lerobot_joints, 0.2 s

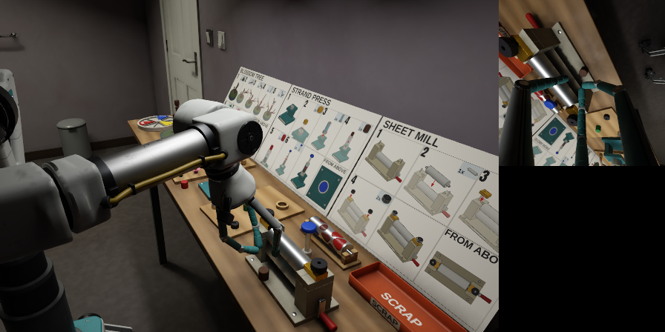R joints 117 84 -110 108 -91 72 80, 527 -390 86, 34 8 -94, -54 83 -13, 21, tips 0 -38 199, 6 3 199, -6 3 200. Torso joints 297. Base. Camera 305 -928 533, 32 85 -42, 93 -36 0
{"j1.pos": 117.4, "j2.pos": 83.8, "j3.pos": -109.9, "j4.pos": 108.2, "j5.pos": -91.4, "j6.pos": 71.8, "j7.pos": 80.3, "grip.pos": 12, "thumb_x.pos": 0.0, "thumb_y.pos": -37.7, "thumb_z.pos": 199.5, "index_x.pos": 5.8, "index_y.pos": 3.3, "index_z.pos": 199.5, "middle_x.pos": -6.1, "middle_y.pos": 3.3, "middle_z.pos": 199.5, "t1.pos": 297.2, "forward.pos": 0.0, "left.pos": 0.0, "turn_left.pos": 0.0}

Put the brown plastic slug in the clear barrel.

{"j1.pos": 113.2, "j2.pos": 84.0, "j3.pos": -111.6, "j4.pos": 108.5, "j5.pos": -94.0, "j6.pos": 66.3, "j7.pos": 80.8, "grip.pos": 12, "thumb_x.pos": 0.0, "thumb_y.pos": -38.1, "thumb_z.pos": 200.2, "index_x.pos": 5.2, "index_y.pos": 3.6, "index_z.pos": 199.0, "middle_x.pos": -5.3, "middle_y.pos": 3.0, "middle_z.pos": 199.2, "t1.pos": 297.2, "forward.pos": -0.1, "left.pos": 0.1, "turn_left.pos": 0.0}
